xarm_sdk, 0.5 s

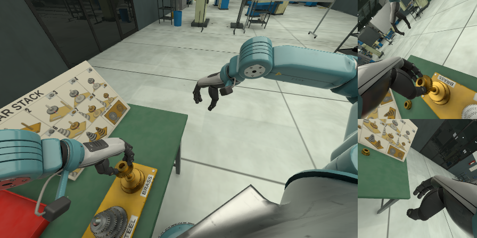R 438 -301 202, 0 0 -100, 98 17 0, 42, tips 15 18 124, 24 75 125, 6 75 125. L 372 34 153, 0 0 -100, -42 91 0, 23, tips 15 -28 124, 26 -66 125, 6 -65 125. Base. Camera 154 -38 522, 60 -32 -73, -48 -88 0
right.set_servo_cartesian([438.1, -301.0, 201.8, 179.9, -0.3, 100.0])
right.set_gripper_position(370)
right.move_thumb(14.8, 18.3, 124.2)
right.move_index(24.3, 74.8, 125.3)
right.move_middle(6.0, 75.2, 125.2)
left.set_servo_cartesian([372.0, 34.4, 153.0, 180.0, 0.1, -155.1])
left.set_gripper_position(202)
left.move_thumb(15.0, -27.5, 123.9)
left.move_index(25.5, -65.7, 125.2)
left.move_middle(5.6, -64.9, 124.5)
base.move(0.0, 0.0, 0.0)

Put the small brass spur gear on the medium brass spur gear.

right.set_servo_cartesian([438.0, -301.0, 201.9, 179.9, -0.3, 100.0])
right.move_thumb(14.9, 18.2, 124.2)
right.move_index(24.3, 74.7, 125.3)
left.set_servo_cartesian([372.0, 34.4, 147.7, 180.0, 0.1, -155.0])
left.set_gripper_position(71)
left.move_thumb(19.4, -61.7, 109.6)
left.move_index(21.3, -45.1, 117.3)
left.move_middle(5.2, -49.7, 117.6)
base.move(-0.1, 0.0, 0.0)
